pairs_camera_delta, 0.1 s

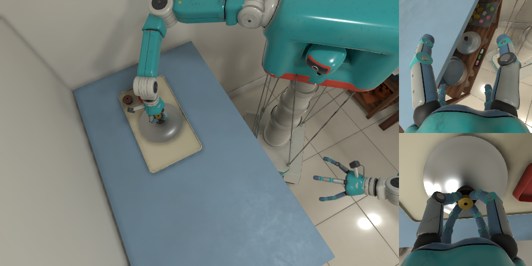R -175 -72 1033, 5 41 91, 42 -84 35, 24, tips 0 -18 123, 19 0 123, 0 19 123, -18 0 123. L 456 167 884, -68 -3 73, 15 -98 10, 126, tips 0 73 123, 73 0 123, 0 -73 123, -73 0 123. Base. Camera 965, -6 -42 -91

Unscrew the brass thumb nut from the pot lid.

R: position x=-1 y=-1 z=+0 rotation rx=+0.7 ry=+4.8 rz=+10.4 grip=+7 thumb thumb_x=+0 thumb_y=-4 thumb_z=+0 index index_x=+4 index_y=+0 index_z=+0 middle middle_x=+0 middle_y=+4 middle_z=+0 ring ring_x=-3 ring_y=+0 ring_z=+0 | L: position x=+0 y=+0 z=+0 | base forward=+0 left=+0 turn_left=+0.0
